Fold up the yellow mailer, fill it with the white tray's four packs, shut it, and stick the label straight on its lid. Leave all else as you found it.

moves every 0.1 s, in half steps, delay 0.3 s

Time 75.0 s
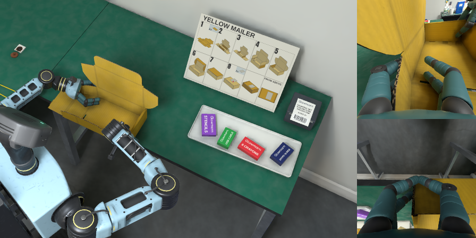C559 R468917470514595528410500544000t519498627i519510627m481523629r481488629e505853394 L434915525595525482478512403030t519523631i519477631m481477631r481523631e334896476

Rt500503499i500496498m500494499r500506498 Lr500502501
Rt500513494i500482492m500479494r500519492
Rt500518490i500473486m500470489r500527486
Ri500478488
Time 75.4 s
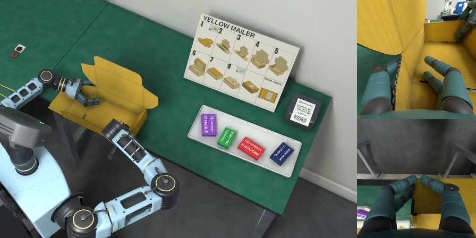C559 R468916470514595529410500544005t519494629i519515629m481528630r481485629e505853394 L434915525595525482478512403030t519523631i519477631m481477631r481523632e334896476

Rt500507496i500488494m500485495r500515493
Rt499500500i500498499m500496499r500505498 Li500506498
Rt500494503i500508503m500506501r500496501 Lr500501501
Rr500496501
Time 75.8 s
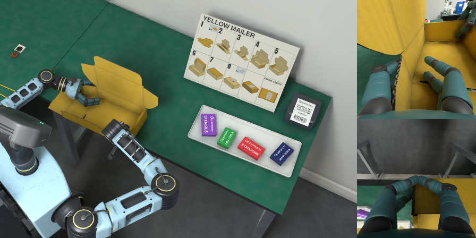C559 R468916470514595528410500544000t519498627i519509627m481523629r481488629e505853394 L434915525595525482478512403030t519523631i519477631m481477631r481523631e334896476

hold
Rt500507497i500491496m500489498r500511496 Lr500502500
Rt500515491i500477488m500474492r500523489
Rt500518489i500473485m500470489r500526486
Rt500510494i500484491m500480493r500520490 Lr500501501
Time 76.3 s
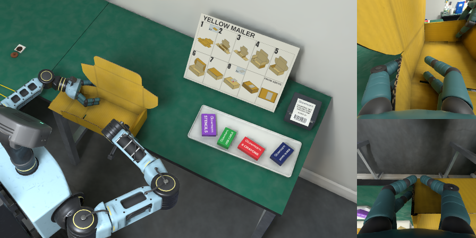C559 R468916470514595529410500544006t519493630i519516630m481528630r481484629e505853394 L434915525595525482478512403030t519523631i519477631m481477631r481523631e334896476

Rt500503498i500493497m500490497r500510495
Rt500496502i500503501m500501500r500501500 Li500505499
Rt500493503i500508503m500506501r500496501
hold
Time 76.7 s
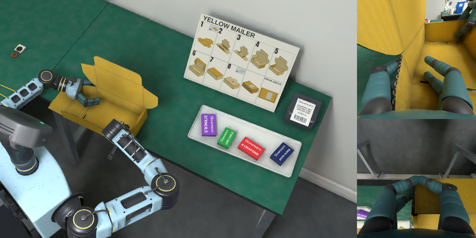C559 R468916470514595528410500544000t519499627i519509627m481523630r481488629e505853394 L435915525595525482479512403030t519523631i519477631m481477631r481524631e334896476

Rt500501500i500499500m500497500r500504499
R502502501t500512494i500484492m500481494r500517492
Rt500519489i500473485m500470489r500526486 Li500505499
Rt500515491 Lr500500502
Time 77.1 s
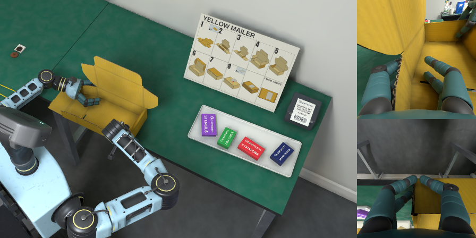C559 R468916470514595529410500544007t519493630i519516629m481528630r481485629e505853394 L434915525595525482479512403030t519523631i519477631m481477631r481523631e334896476

Rt500507496i500489494m500485495r500515493
Rt499500500i500498500m500496499r500505498
Rt500494503i500508503m500506501r500496501
Rt500494503i500508503m500506501r500496501 Le514516486
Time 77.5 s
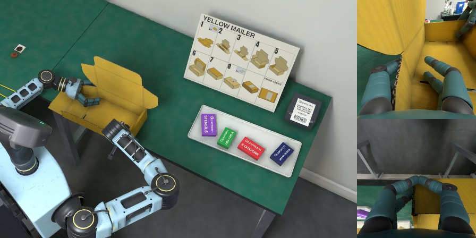C559 R468916470514595528410500544000t519499627i519509627m481522629r481488628e505853394 L434915525595525482479512403030t519523631i519477631m481477631r481523631e334896476

Le526526477
Rt500506497i500492496m500490497r500510496 L499508502500498503500t500497499m500504499r500496499e528528474
Rt500515492i500478489m500475492r500522490 L492490504493498505500t500494498i500509497m500510497r500490497e516518482
Rt500518489i500473485m500470489r500526486 L468474515492498507500t500491497i500515495m500515495r500485495e496500492
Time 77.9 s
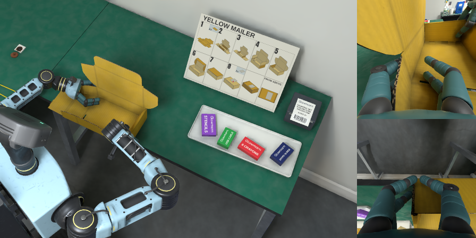C559 R468916470514595529410500544007t519493630i519516629m481528630r481484629e505853394 L434915525595525482478512403030t519523631i519477631m481477631r481523632e335897475

Rt500511494i500483491m500478493r500520490 L431464532493498505500r500485495
Rt500504498i500493497m500489497r500511495 L397458546496498502500t500503502i500497502m500495502r500504502
Rt500497501i500502501m500499500r500501499 L376464555i500491503m500490503r500510503
Rt500493503i500508503m500506501r500495502 L381456544499504507500
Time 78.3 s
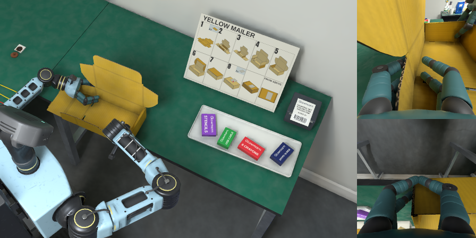C559 R468917470514595528410500544000t519499627i519509627m481523629r481488628e505853394 L431913527594528481479508403012t519515629i519487628m481489628r481512628e336898473

L402434515501516521500i500495501
Rt500500501i500501500m500499500r500502499 L440406473504528537500t500501500
Rt500511494i500485493m500483495r500516493 L476384433506538551500
Rt500519489i500473485m500470489r500527485 L526392409508538557500
